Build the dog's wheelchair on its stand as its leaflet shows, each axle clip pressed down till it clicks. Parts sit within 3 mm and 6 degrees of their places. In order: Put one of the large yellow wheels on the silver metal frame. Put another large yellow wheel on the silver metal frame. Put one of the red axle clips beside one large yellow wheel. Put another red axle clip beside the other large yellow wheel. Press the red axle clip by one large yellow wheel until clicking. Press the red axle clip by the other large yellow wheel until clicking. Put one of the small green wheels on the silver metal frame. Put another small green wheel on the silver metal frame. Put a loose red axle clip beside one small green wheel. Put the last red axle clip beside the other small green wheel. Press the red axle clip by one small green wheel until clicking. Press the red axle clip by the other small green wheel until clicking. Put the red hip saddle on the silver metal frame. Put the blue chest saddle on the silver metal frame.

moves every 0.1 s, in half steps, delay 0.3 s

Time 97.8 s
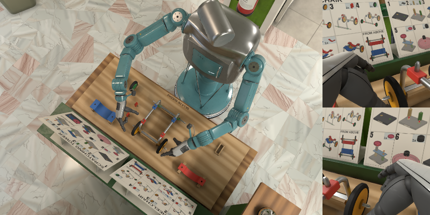C571 R462924371554575461442500419073t515487623i516606623m506545582e464902480 L514923335443578527558514580071t515512623i516396624m506456574e611920378

Rt500501500i500496501 Lt500497501i499502500
R499500502t500507501i500486502m500500499 L501500498500500497500t500491501i499508501
R498498503502500501500t500511501i500482502 L504498498t500486502i499512501
R496496509505500506500t500515501i500485501 L510496497500500493500t501487501i500508500
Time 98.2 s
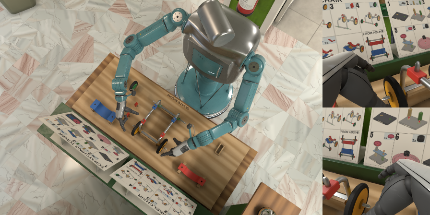C571 R462924371554575461442500419072t515487623i515606623m506543575e464902480 L514923335443578527558514580071t515512623i516396624m506456574e611920378

R494494515507500510500t500514500i500488500 L515494496500498490500
R491492518508500513500t500513500i500488500 L521492495498498486500i500506499
R489492522509500514500t500514500i500488500 L522492494499500484500t499498498i500509499
R489492522510500513500t500513500i500494500 L523492492500500483500t499493499i500509499
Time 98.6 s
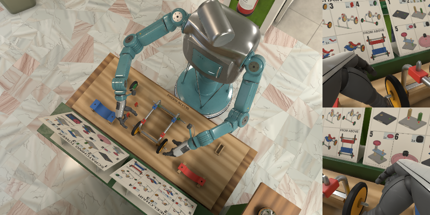C571 R461923373551578464442500419046t515503624i515585625m506543574e463901481 L516923334447580527558511581048t516496626i515410626m506456574e612918377

R489492522512500514500t500511500i500495500 L525494493499500482500t500490500i500511500
R488494523509500514500t500502500i500494499 L525494493497500483500t500489500i500510500
R489498524509500512500t500497500i500499500 L528500493499498484500t500490500i500505500
R487510525508500509500t500502500i500499500 L529510491501498488500t500500499
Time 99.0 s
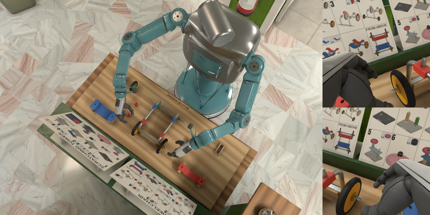C571 R458922377544584469442500419027t515517624i515575626m506543574e462898483 L521921333455586526559506581039t515491624i515419625m506456574e612916374

R485518527505500506500t501509499i501492499m500500499 L532520491500500493500t501494499i501509499m500500499
R485528531t500501500i499500500m500501500 L534528491t500499500i500503500m500501500
R485532531t500501500i500501500m500500501 L534532491t500496500i500501500m500500501
R483534530m500500501 L532534491t500495500i500504500m500500501
